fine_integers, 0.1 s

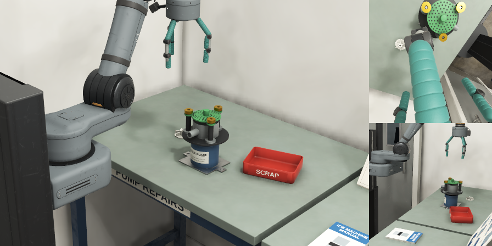R 581 115 308, 0 0 -100, -33 -94 0, 128. Base. Camera -686 -1116 912, 66 63 -42, 70 -72 2
58141,11473,30764,30969,-5222,-32,12798,0,0,0

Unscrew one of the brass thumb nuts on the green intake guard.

58918,9324,30164,29005,-12057,-34,12800,0,-19,0
